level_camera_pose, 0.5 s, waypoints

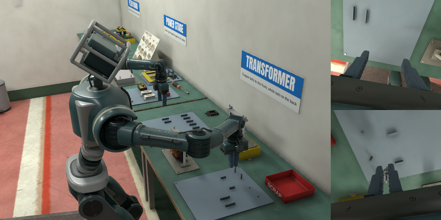R 270 881 1266, 1 100 0, -95 1 -30, 11. L -46 780 1744, 0 100 0, 34 0 -94, 67. Base. Camera 1776, -2 43 90, 100 4 0
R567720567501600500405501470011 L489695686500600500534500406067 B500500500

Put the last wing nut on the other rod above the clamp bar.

R533705600500600500417500444000
